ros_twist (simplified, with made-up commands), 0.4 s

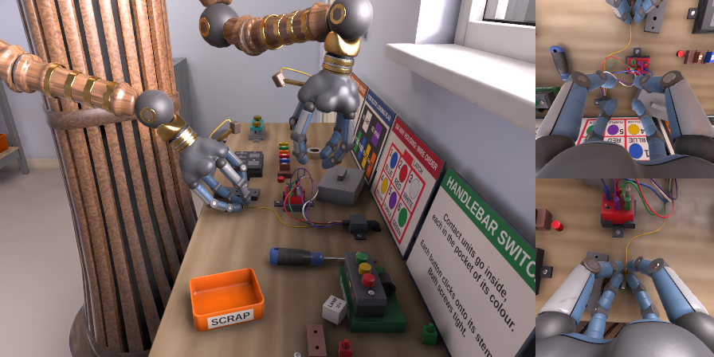R 373 139 844, 34 51 -79, 28 -86 -43, 17, tips 0 -18 179, 18 0 179, 0 18 179, -17 0 180. L 490 265 968, -12 -15 -98, -98 -14 14, 51, tips 0 36 179, 35 0 179, 0 -35 179, -35 0 179. Base. Camera 1070 -254 1275, -75 51 -43, 57 82 -1

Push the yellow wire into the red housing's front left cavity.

right_twist: {linear: {x: 0.000, y: -0.001, z: -0.008}, angular: {x: 0.00, y: 0.00, z: 0.00}}
right_gripper: {position: 0.000}
right_thumb: {thumb_x: 0.000, thumb_y: 0.017, thumb_z: 0.000}
right_index: {index_x: -0.018, index_y: 0.000, index_z: 0.001}
right_middle: {middle_x: 0.000, middle_y: -0.017, middle_z: 0.001}
right_ring: {ring_x: 0.018, ring_y: 0.001, ring_z: -0.001}
left_twist: {linear: {x: 0.000, y: 0.000, z: 0.000}, angular: {x: 0.00, y: 0.00, z: 0.00}}
left_gripper: {position: 0.052}
left_thumb: {thumb_x: 0.000, thumb_y: 0.000, thumb_z: 0.000}
left_index: {index_x: 0.000, index_y: 0.000, index_z: 0.000}
left_middle: {middle_x: 0.000, middle_y: 0.000, middle_z: 0.000}
left_ring: {ring_x: 0.000, ring_y: 0.000, ring_z: 0.000}
cmd_vel: {linear: {x: 0.000, y: 0.000}, angular: {z: 0.000}}
